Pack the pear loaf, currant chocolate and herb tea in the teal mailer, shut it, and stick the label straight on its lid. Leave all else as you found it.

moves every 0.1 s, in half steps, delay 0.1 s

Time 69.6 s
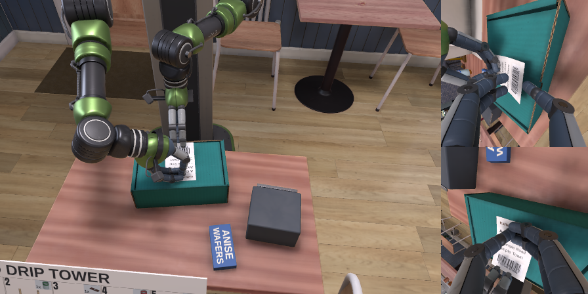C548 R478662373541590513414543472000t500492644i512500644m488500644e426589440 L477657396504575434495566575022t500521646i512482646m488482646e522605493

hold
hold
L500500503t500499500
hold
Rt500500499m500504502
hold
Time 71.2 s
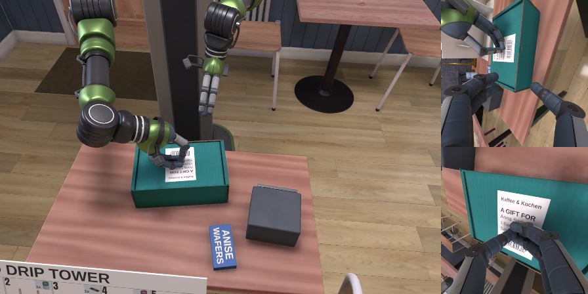C548 R478662383540591513414542472000t500494644i512501644m488501645e424596453 L499648420479563425495576565056t500537645i512464647m488464646e537599533

R500496503m500502501 L538484526489510506500
R499476504 L519492514
R498466523
R496470550
R495496563m500499500
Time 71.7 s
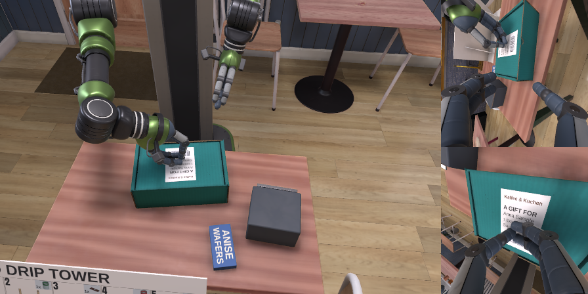C548 R477658386540591513414542472000t500494644i512503646m488504646e423598457 L504646423474559423496579562059t500539645i512463646m488463646e533596541

R496526553t500501500
R497538530
hold
R500514503
Ri500501500
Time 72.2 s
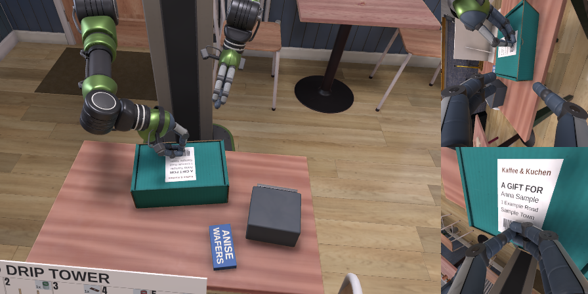C548 R477662393540591513414542472000t500493645i512501645m488502645e422600463 L503646424474559423496579562059t500539645i512463646m488463646e533596541

R501500501
R501486501
R496460502
R484430499
R464410495t500500499i500501501m500501500
